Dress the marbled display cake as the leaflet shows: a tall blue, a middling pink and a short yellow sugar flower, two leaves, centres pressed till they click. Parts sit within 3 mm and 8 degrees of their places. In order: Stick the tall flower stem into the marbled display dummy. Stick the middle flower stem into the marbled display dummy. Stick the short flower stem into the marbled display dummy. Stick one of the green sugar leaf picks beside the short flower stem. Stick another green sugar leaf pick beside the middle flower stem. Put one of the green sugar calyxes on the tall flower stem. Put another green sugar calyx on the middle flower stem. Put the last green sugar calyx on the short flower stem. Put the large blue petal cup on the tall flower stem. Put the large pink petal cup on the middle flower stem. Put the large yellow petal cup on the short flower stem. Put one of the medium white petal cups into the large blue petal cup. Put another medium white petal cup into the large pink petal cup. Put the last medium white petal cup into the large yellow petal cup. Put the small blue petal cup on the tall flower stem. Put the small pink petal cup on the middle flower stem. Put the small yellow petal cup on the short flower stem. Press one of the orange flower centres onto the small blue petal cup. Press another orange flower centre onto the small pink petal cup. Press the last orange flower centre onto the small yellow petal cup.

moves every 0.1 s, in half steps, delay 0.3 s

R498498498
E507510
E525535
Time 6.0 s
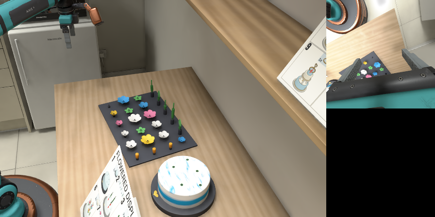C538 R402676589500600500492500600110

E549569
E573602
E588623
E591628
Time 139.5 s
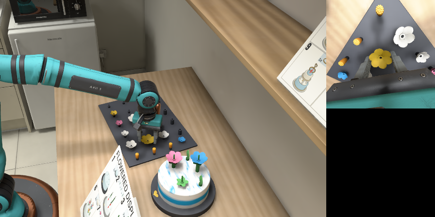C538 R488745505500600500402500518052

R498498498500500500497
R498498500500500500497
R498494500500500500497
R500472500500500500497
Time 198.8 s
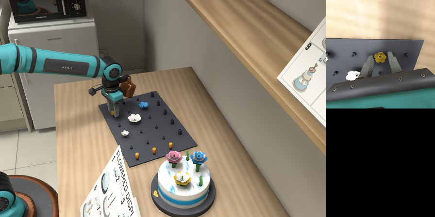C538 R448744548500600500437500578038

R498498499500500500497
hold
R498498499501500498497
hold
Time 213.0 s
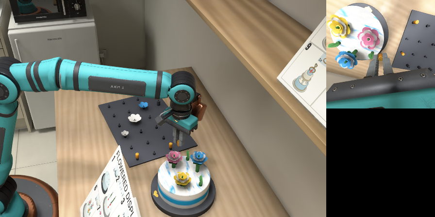C538 R519709464500600501424499565012

R533498462
R515508481
hold
R500500500
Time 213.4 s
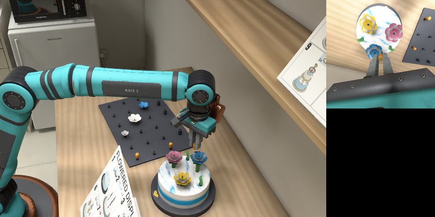C538 R531701451500600501426500567012

hold
hold
hold
hold
R498496504
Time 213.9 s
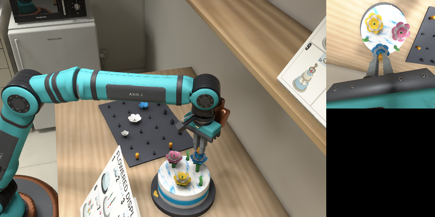C538 R533702449500600501427500568012

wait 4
R497504500
R497510500
R497516500
R499518501
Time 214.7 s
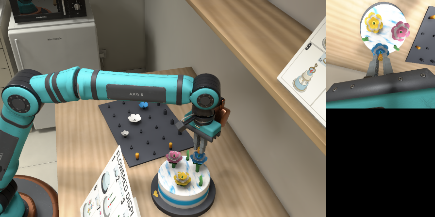C538 R534702449500600501427500568012

R497518503
R497518503
R497516503
R499514501
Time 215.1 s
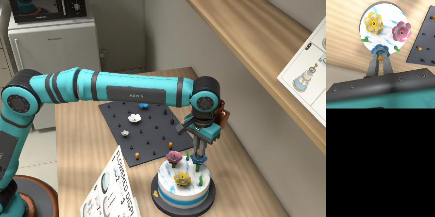C538 R533705449500600501427500568012

R499512501
hold
hold
R500506500
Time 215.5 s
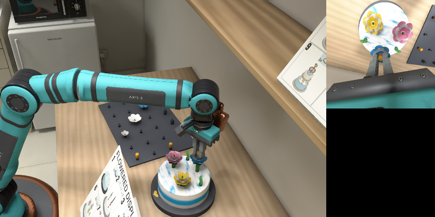C538 R533707449501600501427500568012

R500500500
R499498501
R499498501500500500510
R497498500499500499509
hold
